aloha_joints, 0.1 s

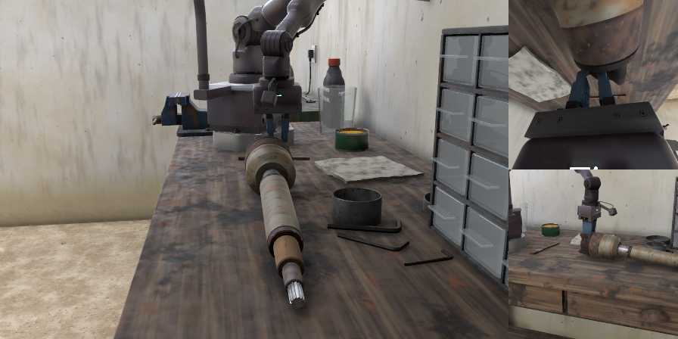R joints 19 63 -56 97 60 61 -33, 229 -354 981, -3 8 -100, -90 -43 0, 17. Camera 626 -1290 1169, -42 87 -25, 90 43 -2
[0.329, 1.105, -0.982, 1.695, 1.043, 1.064, -0.580, 0.18]

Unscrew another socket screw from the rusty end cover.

[0.247, 1.158, -1.037, 1.678, 0.970, 1.045, -0.480, 0.00]
